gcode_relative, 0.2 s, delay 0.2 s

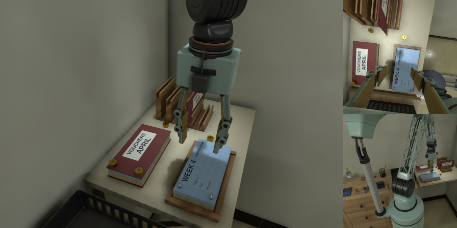R 532 -390 118, 0 0 -100, -100 -1 0, 83. Camera 423 61 510, 33 -76 -57, -92 -40 1

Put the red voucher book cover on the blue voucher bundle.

G91 G1 X19.1 Y-36.3 Z23.6 A-0.2 B0.0 C0.0 S21.6
